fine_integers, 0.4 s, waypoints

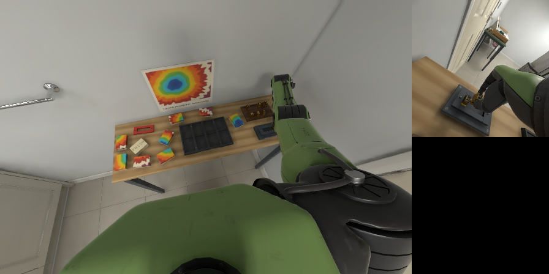R 452 -476 90, -1 -2 -100, -100 -5 1, 7, tips 15 31 124, 15 61 125, 7 44 63, -10 42 56. Base. Head -11 63. Camera 112 -12 735, 45 -9 -89, -19 -98 0
45178,-47570,8960,22637,-21522,131,654,1517,3117,12409,1542,6133,12508,682,4408,6333,-984,4217,5599,0,0,0,-1903,10953

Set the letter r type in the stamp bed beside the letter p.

45184,-47607,8433,22636,-21517,-33,0,1613,4234,12119,1734,5120,12167,674,4410,6324,-982,4220,5591,11,0,-2,-1904,10953
